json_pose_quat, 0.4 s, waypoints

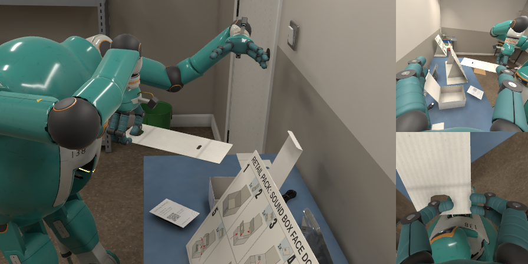R 292 -22 261, 0 1 -100, -1 -100 -1, 27, tips 0 -23 130, 12 21 131, -12 21 131. L 462 319 401, 29 -95 -8, -95 -30 5, 126, tips 0 75 145, 12 -74 147, -12 -74 147. Base. Camera 834 -955 834, -32 83 -46, 93 38 4
{"right": {"position": [0.292, -0.022, 0.261], "rotation": [0.005, -1.000, 0.005, -0.001], "gripper": 0.027, "thumb": [0.000, -0.023, 0.130], "index": [0.012, 0.021, 0.131], "middle": [-0.012, 0.021, 0.131]}, "left": {"position": [0.462, 0.319, 0.401], "rotation": [0.418, 0.603, -0.422, 0.534], "gripper": 0.126, "thumb": [0.000, 0.075, 0.145], "index": [0.012, -0.074, 0.147], "middle": [-0.012, -0.074, 0.147]}, "base": [0.000, 0.000, 0.000]}

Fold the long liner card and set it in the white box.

{"right": {"position": [0.292, -0.024, 0.261], "rotation": [0.005, -1.000, 0.005, 0.000], "gripper": 0.013, "thumb": [0.000, -0.012, 0.124], "index": [0.012, 0.013, 0.127], "middle": [-0.012, 0.012, 0.127]}, "left": {"position": [0.463, 0.317, 0.401], "rotation": [0.417, 0.603, -0.421, 0.534]}, "base": [0.000, 0.002, -0.010]}
